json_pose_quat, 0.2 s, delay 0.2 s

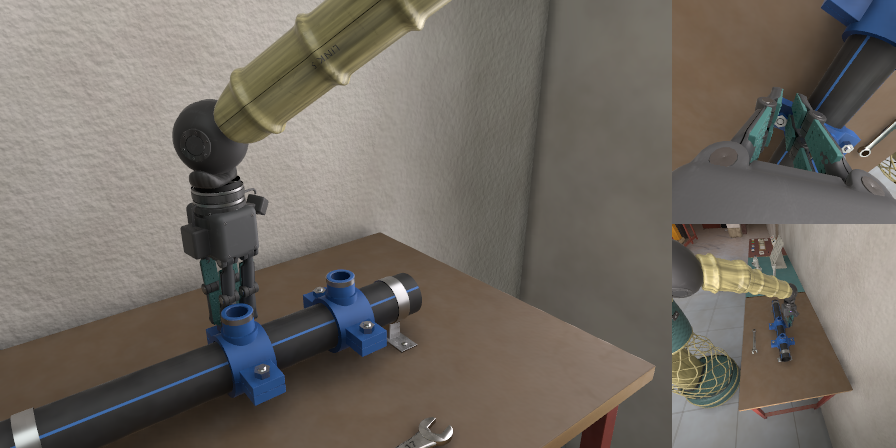R 841 6 98, 0 1 -100, -98 -22 0, 16. Camera 250 182 453, 80 -46 -37, -51 -86 -4
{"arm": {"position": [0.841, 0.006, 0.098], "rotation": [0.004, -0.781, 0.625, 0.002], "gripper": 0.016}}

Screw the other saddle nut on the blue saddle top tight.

{"arm": {"position": [0.838, 0.004, 0.098], "rotation": [0.000, -0.724, 0.690, 0.002], "gripper": 0.009}}
